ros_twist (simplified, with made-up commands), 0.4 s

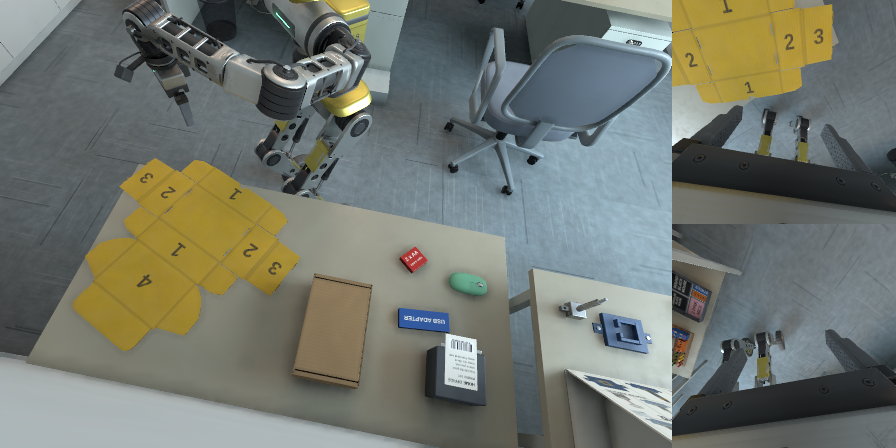R 370 -315 250, 0 0 -100, 0 -100 0, 110. L 456 95 277, 0 0 -100, 0 -100 0, 110. Base. Camera 549 816 916, -33 -35 -88, -83 55 9

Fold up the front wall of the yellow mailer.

right_twist: {linear: {x: 0.000, y: 0.000, z: 0.000}, angular: {x: 0.00, y: 0.00, z: 0.00}}
right_gripper: {position: 0.110}
left_twist: {linear: {x: -0.001, y: 0.001, z: 0.001}, angular: {x: 0.00, y: 0.00, z: 0.00}}
left_gripper: {position: 0.110}
cmd_vel: {linear: {x: 0.168, y: 0.021}, angular: {z: 0.587}}
